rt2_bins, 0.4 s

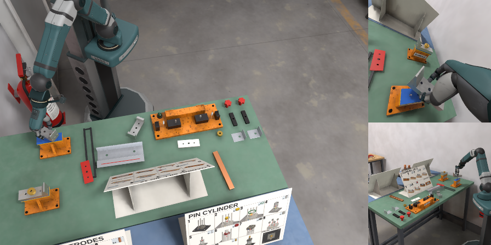R 123 -612 156, 4 0 -100, 3 -100 0, 20, tips 15 24 124, 16 72 126, 6 45 62. Base. Camera 841 -922 1259, -15 49 -86, 91 41 7

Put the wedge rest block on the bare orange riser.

0 128 128 127 128 125 123 242 128 128 128 128 128 128 128 128 128 128 128 128
